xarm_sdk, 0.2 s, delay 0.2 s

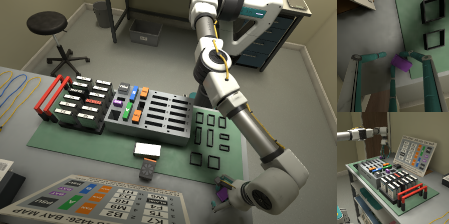R 737 -8 840, -7 -7 -100, -70 71 0, 46, tips 0 -29 200, 25 15 200, -26 15 200. Base. Camera 870 -250 1538, -56 -1 -83, -16 98 10
arm.set_servo_cartesian([737.2, -7.6, 839.8, -179.9, -5.5, -135.4])
arm.set_gripper_position(224)
arm.move_thumb(0.0, -29.1, 199.8)
arm.move_index(25.4, 14.7, 199.7)
arm.move_middle(-25.8, 14.8, 199.8)
base.move(0.0, 0.0, 0.0)

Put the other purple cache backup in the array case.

arm.set_servo_cartesian([737.5, -7.5, 836.8, -179.8, -5.5, -135.3])
arm.set_gripper_position(175)
arm.move_thumb(0.0, -23.7, 199.7)
arm.move_index(21.4, 12.7, 198.7)
arm.move_middle(-21.8, 12.8, 198.8)
base.move(0.2, -0.1, 0.0)
